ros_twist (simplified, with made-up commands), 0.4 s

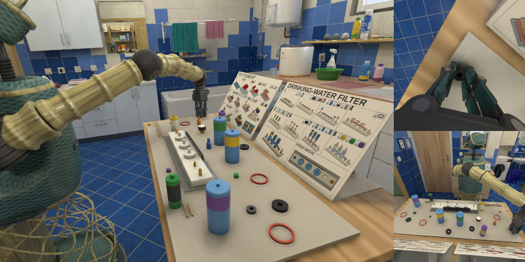R 836 296 33, 1 0 -100, 34 -94 0, 22. Base. Camera 495 -935 431, 22 90 -37, 96 -26 -5

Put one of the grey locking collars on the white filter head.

twist: {linear: {x: -0.006, y: -0.008, z: 0.075}, angular: {x: 0.00, y: 0.00, z: 0.00}}
gripper: {position: 0.020}
cmd_vel: {linear: {x: 0.000, y: 0.000}, angular: {z: 0.000}}
